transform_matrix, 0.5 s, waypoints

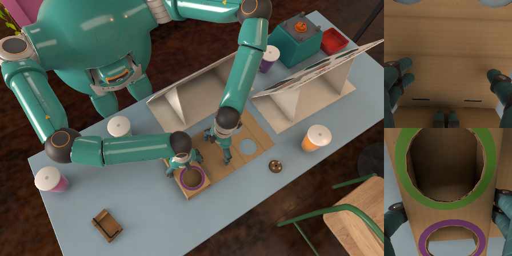R 528 69 793, 0 2 -100, -4 100 2, 90, tips 0 -53 145, 12 53 146, -12 53 146. L 521 210 791, 0 -7 -100, 100 4 0, 101, tips 0 63 147, 12 -56 148, -12 -54 147. Base. Camera 786 -32 1706, -38 20 -90, 48 88 -1
right matrix: -0.999 -0.037 -0.003 0.528 -0.037 0.999 0.024 0.069 0.002 0.024 -1.000 0.793; gripper: 0.090; thumb: 0.000 -0.053 0.145; index: 0.012 0.053 0.146; middle: -0.012 0.053 0.146
left matrix: -0.038 0.999 0.000 0.521 0.997 0.038 -0.071 0.210 -0.071 -0.003 -0.997 0.791; gripper: 0.101; thumb: 0.000 0.063 0.147; index: 0.012 -0.056 0.148; middle: -0.012 -0.054 0.147
base: 0.000 0.000 0.000

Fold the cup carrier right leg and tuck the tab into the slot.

right matrix: -0.999 -0.034 -0.007 0.536 -0.035 0.999 0.031 -0.029 0.006 0.031 -1.000 0.792; gripper: 0.074; thumb: 0.000 -0.039 0.145; index: 0.012 0.043 0.147; middle: -0.012 0.044 0.146
left matrix: 0.021 1.000 0.018 0.522 0.957 -0.015 -0.290 0.222 -0.289 0.023 -0.957 0.819; gripper: 0.085; thumb: 0.000 0.053 0.145; index: 0.012 -0.052 0.147; middle: -0.012 -0.052 0.147
